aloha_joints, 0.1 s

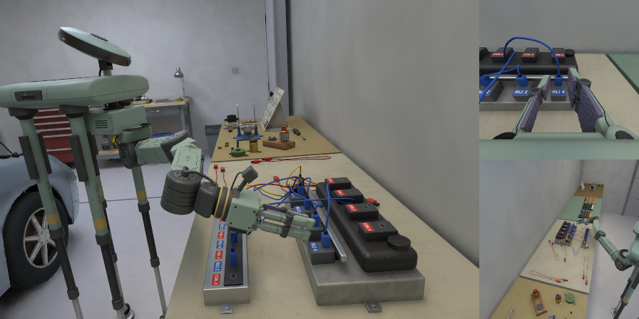R joints 28 103 107 43 140 84 -90, 910 -454 137, 91 25 -34, 27 -96 1, 31. Torso joints 591. Base. Camera 976 -1020 447, -29 91 -29, 96 28 -8
[0.484, 1.791, 1.860, 0.743, 2.436, 1.460, -1.570, 0.26, 0.591, 0.000, 0.000, 0.000]

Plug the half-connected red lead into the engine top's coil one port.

[0.477, 1.877, 1.754, 0.718, 2.305, 1.490, -1.412, 0.26, 0.591, 0.000, 0.000, 0.000]
